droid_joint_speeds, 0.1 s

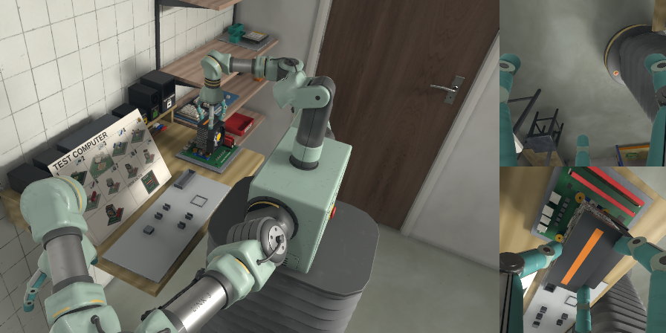R joints 107 64 -111 81 -114 102 -15, 499 -486 177, 0 0 -100, -100 2 0, 70, tips 0 -35 148, 40 24 147, -40 24 147. L joints 139 81 -114 119 -124 138 -85, 329 427 307, -1 0 -100, 30 -95 0, 142, tips 0 82 147, 71 -41 147, -71 -41 147. Torso joints 368. Base. Camera -89 765 1011, 24 -76 -60, -92 -38 12

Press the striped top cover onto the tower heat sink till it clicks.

[0.00, 0.00, 0.00, 0.00, 0.00, 0.00, 0.00, 0.46, 0.000, -0.109, 0.009, 0.061, 0.059, 0.000, -0.061, 0.063, 0.001, 0.00, 0.00, 0.00, 0.00, 0.00, 0.00, 0.00, 0.00, 0.000, 0.000, 0.000, 0.000, 0.000, 0.000, 0.000, 0.000, 0.000, 0.000, 0.000, 0.000, 0.00]
